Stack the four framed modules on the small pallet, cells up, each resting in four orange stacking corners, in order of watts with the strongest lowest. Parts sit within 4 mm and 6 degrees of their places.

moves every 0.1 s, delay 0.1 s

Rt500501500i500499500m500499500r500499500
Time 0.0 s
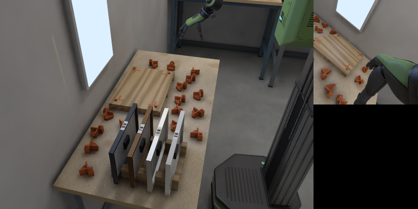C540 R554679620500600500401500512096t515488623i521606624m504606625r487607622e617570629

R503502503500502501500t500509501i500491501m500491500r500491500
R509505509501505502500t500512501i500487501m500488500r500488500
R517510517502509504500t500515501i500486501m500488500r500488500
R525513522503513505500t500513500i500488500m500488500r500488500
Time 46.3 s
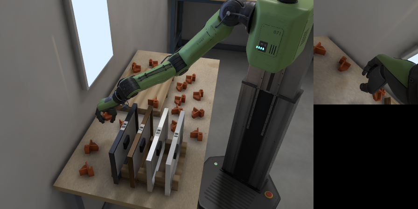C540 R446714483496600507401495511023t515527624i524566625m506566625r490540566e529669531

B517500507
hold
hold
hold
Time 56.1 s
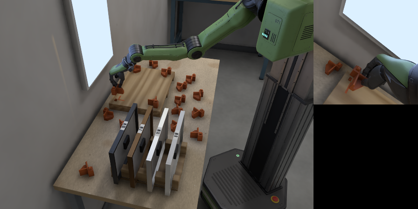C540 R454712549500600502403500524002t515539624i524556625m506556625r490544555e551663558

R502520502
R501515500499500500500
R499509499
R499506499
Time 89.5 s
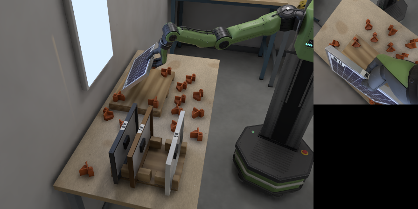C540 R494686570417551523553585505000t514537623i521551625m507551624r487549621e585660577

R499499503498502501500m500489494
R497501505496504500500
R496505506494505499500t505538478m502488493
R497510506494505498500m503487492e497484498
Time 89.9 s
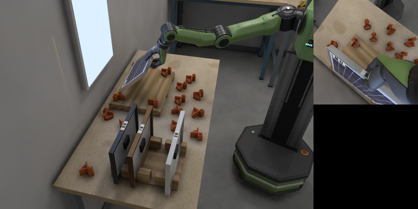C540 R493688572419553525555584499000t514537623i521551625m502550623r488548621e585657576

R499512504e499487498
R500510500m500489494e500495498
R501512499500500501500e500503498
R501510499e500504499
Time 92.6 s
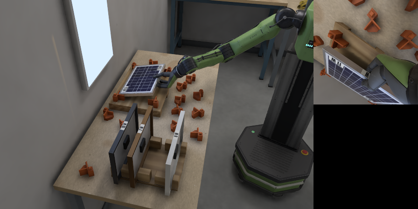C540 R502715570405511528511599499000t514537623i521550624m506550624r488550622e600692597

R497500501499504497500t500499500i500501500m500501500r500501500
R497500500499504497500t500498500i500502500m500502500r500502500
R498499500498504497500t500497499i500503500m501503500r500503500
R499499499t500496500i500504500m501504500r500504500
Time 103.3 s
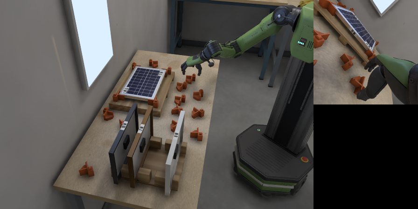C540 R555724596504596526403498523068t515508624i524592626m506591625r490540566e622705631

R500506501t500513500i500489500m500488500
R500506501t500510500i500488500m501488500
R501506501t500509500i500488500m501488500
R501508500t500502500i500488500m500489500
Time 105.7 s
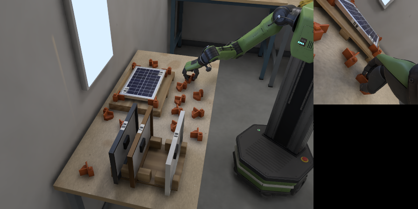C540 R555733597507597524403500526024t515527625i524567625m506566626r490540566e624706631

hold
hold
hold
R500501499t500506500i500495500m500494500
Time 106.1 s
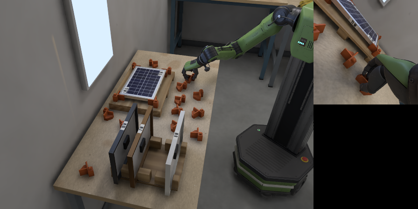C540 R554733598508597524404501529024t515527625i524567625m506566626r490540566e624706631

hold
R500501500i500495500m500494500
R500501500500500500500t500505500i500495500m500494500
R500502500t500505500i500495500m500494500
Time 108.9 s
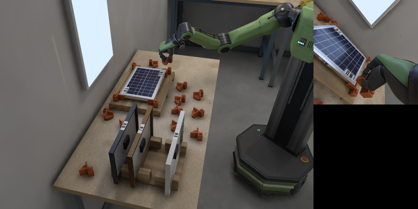C540 R518702598506597522403501524002t514535625i523554625m504551625r490543556e598685613

hold
hold
R500504499502497501500
R500509498503493501500
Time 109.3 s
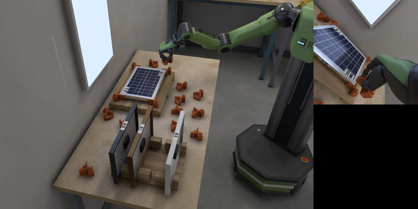C540 R518702598506597523403501523002t514535625i523554625m503551625r490543556e598685613

R499515497504493501500
R499519498503494500500t499520493m502488493
R500517499502496500500
R500512499
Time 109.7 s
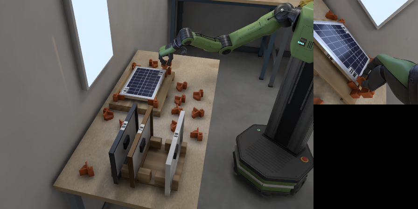C540 R517709598503596528401499514002t514535625i523554625m504551625r490543556e601689614

R501508499
R501507500
R501507500
R501506500
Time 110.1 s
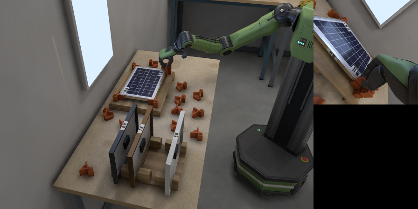C540 R517713598502596528401499513002t513535625i523553625m505551625r490543556e602690614

R501503500
hold
hold
Rt499516494i500495498m500491495
R500501500t500505498i500498499m500497498
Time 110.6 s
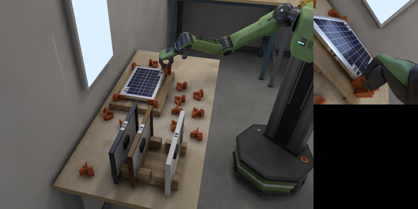C540 R518714598502596528401499513002t513535625i523553625m505551625r490543556e603691615

R500500500t500499500i500501500m500501500
R500498499t500498500i500502500m500502500
R500489499t500497500i500504500m499503500
R500481497t500496500i499505500m499504500
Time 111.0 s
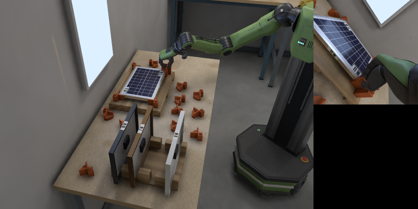C540 R518714598503596528401499513006t513533625i523554625m506553625r490543556e603691615

R502483483497498500500t501492500i500510501m500512500r500498504
R505492466494496500500t501495500r500499505
R508504452492495500500t501498500i501506500m501508500r500499505
R511513443490494500500r500499506
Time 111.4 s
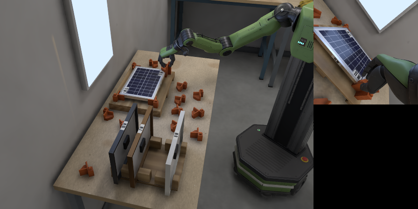C540 R518708593502597525401499511019t514527625i523562625m505561625r490542558e601690610

R513516439489494500500r500499505
R513515438488494500500r500499504
R513512437488493500500
R513510439489493500500
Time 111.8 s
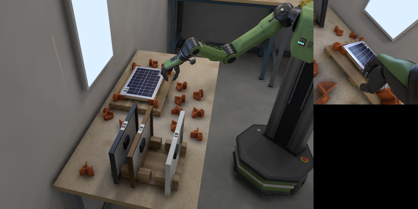C540 R524714564500600508400500501024t514527625i523566625m506566625r490540565e605695597

R513509445490494500500
R513509452491495500500
R510510464493496500500
R507511476495498500500
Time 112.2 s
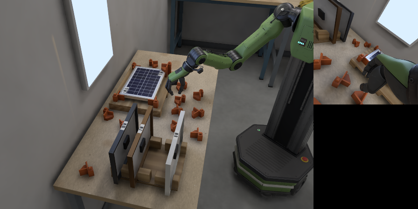C540 R529718540500600493400500492024t514527625i523566625m506566625r490540566e610698585

R505508488497499500500
R502504496
hold
hold
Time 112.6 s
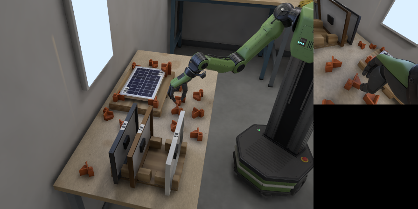C540 R531722533500599488401499489024t514527625i523566625m506566625r490540566e612699582

hold
R499510502501499500500
R498521504502499499500
R499525503
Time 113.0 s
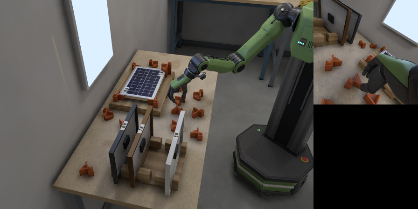C540 R531725534501599489401500488024t514527625i523566625m506566625r490540566e612700582

R499522501
R500514500
R500505500
hold
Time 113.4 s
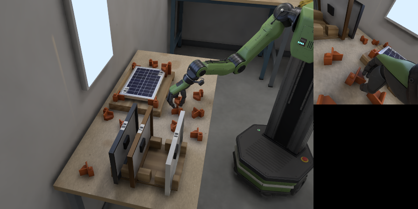C540 R530732534502599490401500488024t514527625i523566625m506566625r490540566e613701583

hold
R501501498500499500500t501506500i500496500m500496500
R502502496t501507500m500495500
R502503497t500506500i500496500m500495500
Rt500506500i500495500m500495500
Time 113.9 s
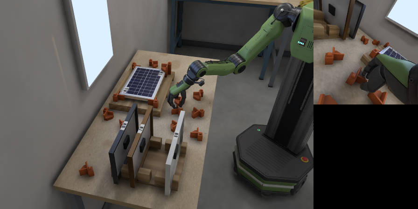C540 R531733533502599490401500487017t515531625i524563625m506563625r490540566e614701583

R500501500t500506500m500495500
R500501500t500506500i500495500m500495500
R500501500t500506500i500495500m500495500
R500502500t500501499i500495500m500499500
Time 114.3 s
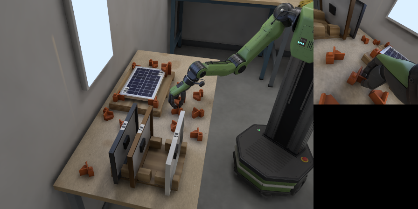C540 R531734533502599489401500487006t515537625i524559625m506558625r490540566e614702583

R500502500500500500500t500507498i500498499m500498499
R500503500t501515495i499496498m500495497r500500498
R500502500t502522492i498493497m500492496r500500497
R500499500t502524490i498491496m499491495
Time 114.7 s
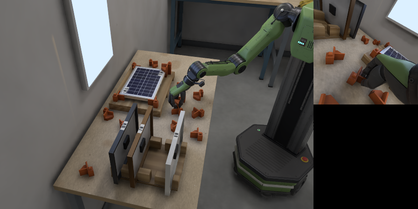C540 R531734533501599489401500487003t515538625i524556625m506556625r490540565e614702583

R500491500t502522491r500500497
R499482500500501500500i498490496m499490495r500500497
R496471505500503501500
R493465513499506500500r500500497
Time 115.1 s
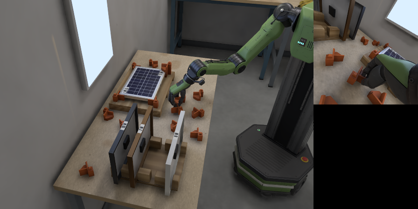C540 R531730533502599489401500488002t515540625i524557625m506556625r490540561e613701583

R488463527499512500500
R485465539499516499500r500501497
R486468546500517499500
R488472547501516500500
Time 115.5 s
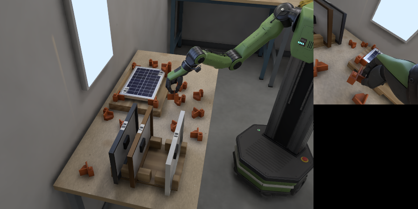C540 R526715544500599488400500505002t515540625i524557625m506556625r490540558e607696587

R491476542502514500500r500501499
R493479535501512500500
R494485526501509500500
R496492518500507500500m499490496r500501499
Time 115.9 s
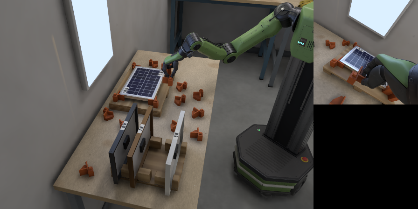C540 R521704562497599490403500526002t515540625i524557625m506556625r490542556e602691596

R498497510
hold
hold
R500500501
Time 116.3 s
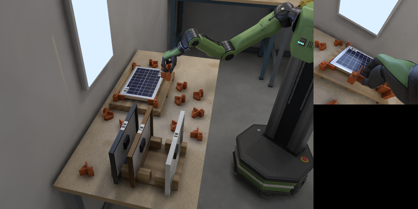C540 R520702567496599490405500532002t515540625i524557625m506556625r490543556e601690599

R500500500 B501500500
R501500500500500500500 B509500502
B524500506
B539500509
B548500511
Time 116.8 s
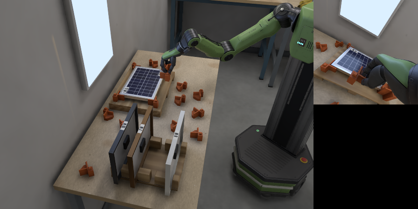C540 R519701565496599490405499532002t515540625i524557625m506556625r490543556e597690595

B550501513
B544501512
B532500507
B515500502
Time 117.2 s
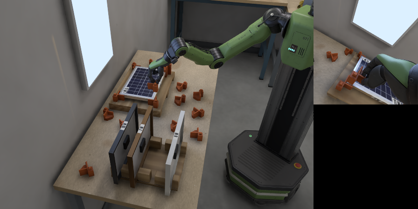C540 R501702542497599490404500528002t515540625i524557625m506556625r490543556e581690577

hold
hold
hold
hold
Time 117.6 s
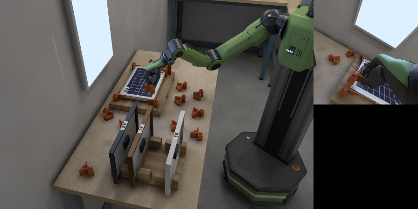C540 R499702539497599490404500528002t515540625i524557625m506556625r490543556e578690574

hold
hold
hold
hold
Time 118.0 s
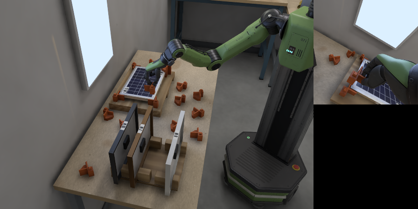C540 R499702539497599490404500528002t515540625i524557625m506556625r490543556e578690574

hold
R507504497501497502500
R514507495501495503500
R512506496
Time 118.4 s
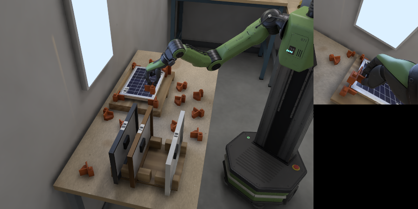C540 R499702539497599490404499527002t515540625i524557625m506556625r490543556e579691575

R504502498500499501500
R500501499
hold
hold
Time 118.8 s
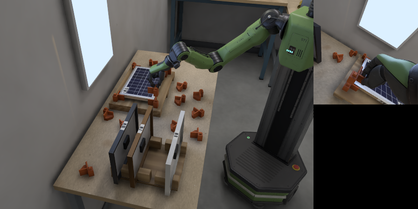C540 R503704538494599491403496523002t515540625i524557625m506556625r490543556e581694576

hold
R499508500
R498516501501499500500
R499516501
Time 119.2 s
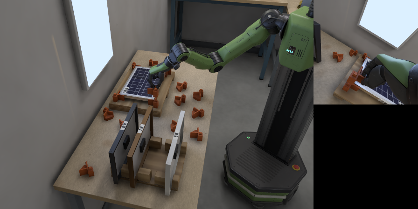C540 R503707538494599491403496523002t515540625i524557625m506556625r490543556e581695576

R500513501500500500500
R500510500
R500508499
R501507499t501520492i498489496m500490495
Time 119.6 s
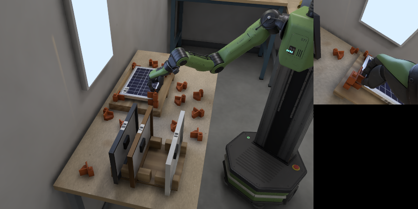C540 R502712538494599491403497522002t515540625i524557625m506556625r490543556e583697578

R501506499500500500500
hold
hold
R501500500
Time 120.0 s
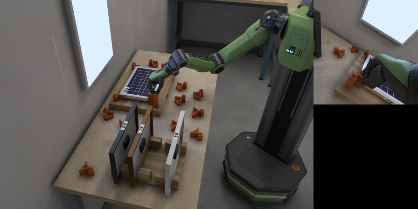C540 R502714538495599491402497522002t515540625i524557625m507556625r490543556e584698578

hold
Rt501516494i498492497m499492496
R500499499t500505498i499497499m500497499
Rt500499500i500501500m500501500
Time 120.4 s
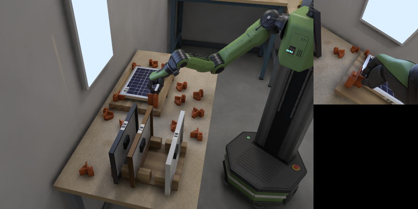C540 R503714538495599491403497522002t515539625i524557625m506556625r490543556e584698578

R500498500t500498500i500502500m500502500
R500497500t500498500i500503500m500504500
R500490500t500497500i500504500m500504500
R500484501t500490500i500509500m500509500r500498504
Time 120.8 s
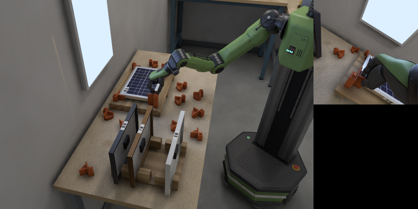C540 R503713538495599491403497522008t515536625i524559625m507559625r490543556e584697578

R497482510503501499500i500506500m500506500r500497506
R494483521505502498500r500498508
R493485528506503498500t500498499
R493489530507503498500r500500504
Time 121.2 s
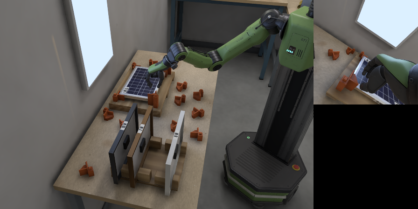C540 R501706544496600496403497524024t515527625i524566625m507566625r490540563e580694578

R494493526506503498500
R496497519504502498500
R498500510r500500501
hold
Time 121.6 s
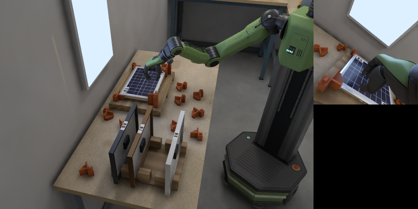C540 R499703554499600504404498528023t515527624i524566625m507566625r490540565e577690583

R501500501500500500500
hold
R500500500
B506500501
B516500503
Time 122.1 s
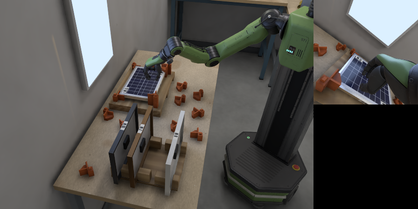C540 R499703555499600504404498528023t515527624i524566625m507566625r490540566e577690583

B528500505
B539500507
B548500508
B555501509
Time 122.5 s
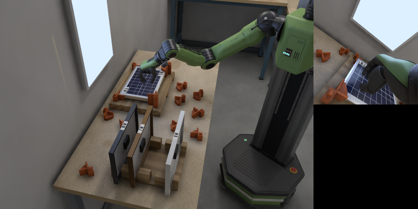C540 R492703547499600504404498527024t515527624i524566625m507566625r490540566e569690574

B560501511
B564501510
B565501510
B564501510
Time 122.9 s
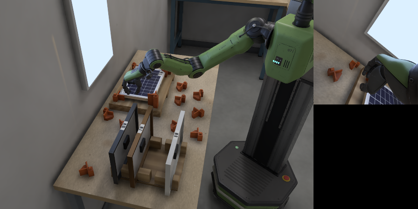C540 R472703521499600504403498523024t515527624i524566625m507566625r490540566e549690553

B561500509
B555500508
B548500509
B539500508
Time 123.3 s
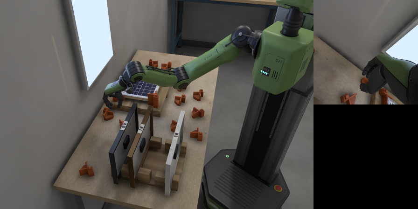C540 R453704496499600504402498521024t515527624i524566625m507566625r490540566e530690531

B529500505
B518500503
hold
hold
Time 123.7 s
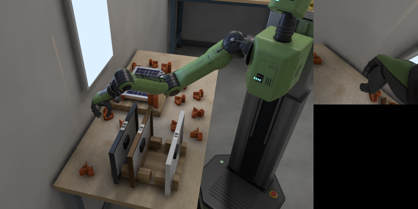C540 R445704484499600504402498519024t515527624i524566625m507566625r490540566e520690519

R501499503500500500500 B500500500
R498502509502501500500
R495507516504502499500
R495514526506503498500
